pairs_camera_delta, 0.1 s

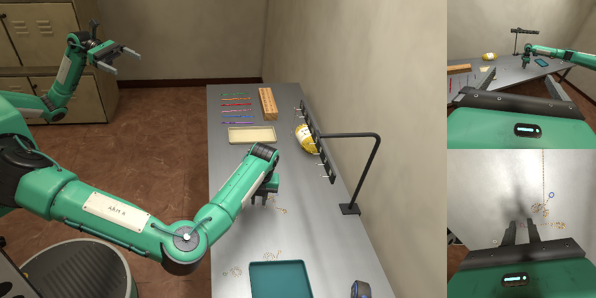R 120 176 1081, 0 74 67, 99 7 -8, 25. L -338 -296 1099, 86 45 -24, -49 59 -65, 110. Camera 865, 0 -75 -66

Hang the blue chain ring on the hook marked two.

R: position x=+2 y=-6 z=-6 rotation rx=+0.5 ry=+2.9 rz=+2.7 | L: position x=+0 y=+0 z=+0 rotation rx=+0.0 ry=+0.1 rz=-0.1
